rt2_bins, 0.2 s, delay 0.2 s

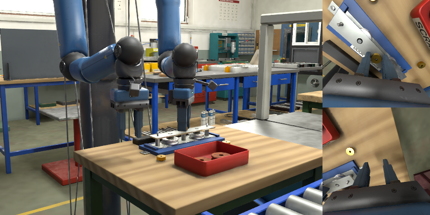R 442 -200 957, -1 0 -100, -23 -97 0, 36. L 412 19 943, 0 -1 -100, 60 -80 1, 31. Base. Camera 1235 -698 1191, -78 60 -17, 61 80 0

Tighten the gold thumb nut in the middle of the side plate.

0 128 128 128 128 128 128 158 128 128 128 128 128 211 171 128 128 128
